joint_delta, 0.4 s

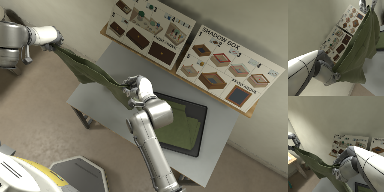R joints 144 83 -115 119 133 -35 51, 550 -132 1428, -16 62 -77, 97 25 0, 0, tips 18 48 131, 26 61 135, 6 59 135, -11 54 132. L joints 123 80 -80 122 100 -77 43, 549 200 1430, 7 16 -99, -90 43 0, 0, tips 18 -46 132, 18 -60 135, 6 -59 134, -11 -54 131. Torso joints 811. Base. Camera 248 -307 2322, 33 10 -94, 50 -86 8

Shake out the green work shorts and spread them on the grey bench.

R492495502492504500494500t502522490i496483492m500492496r500501500 L496496497493497502496500t503475488i503519492m499507497r500499500 B392500501
